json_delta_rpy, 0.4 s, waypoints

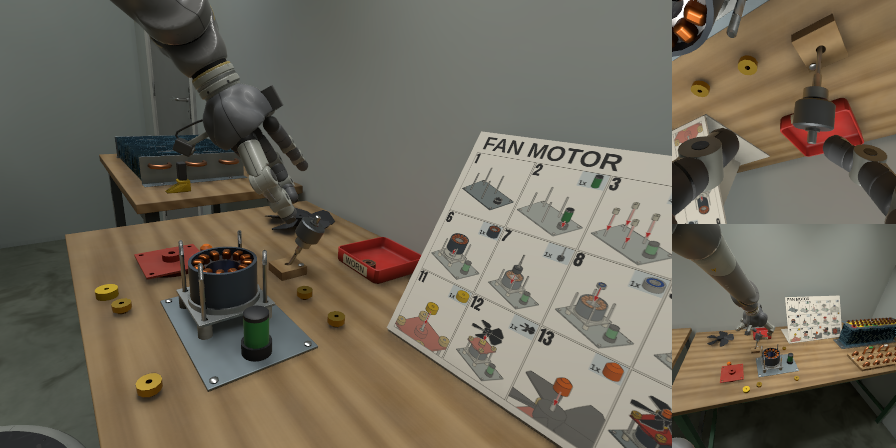R 566 -390 948, 40 -31 -86, 64 77 3, 64, tips 0 -47 176, 30 125 157, 0 41 178, -30 125 157. Camera 223 -852 1111, 66 67 -33, 73 -69 5

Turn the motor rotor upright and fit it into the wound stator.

{"arm": {"position": {"x": 29.7, "y": 4.3, "z": -7.6}, "rotation": {"roll": -4.9, "pitch": -6.0, "yaw": -6.9}, "grip": 0.37, "thumb": {"thumb_x": 0.0, "thumb_y": 6.1, "thumb_z": -0.4}, "index": {"index_x": 0.0, "index_y": 0.3, "index_z": -0.4}, "middle": {"middle_x": 0.0, "middle_y": -2.0, "middle_z": 0.0}, "ring": {"ring_x": 0.0, "ring_y": 0.0, "ring_z": 1.0}}}
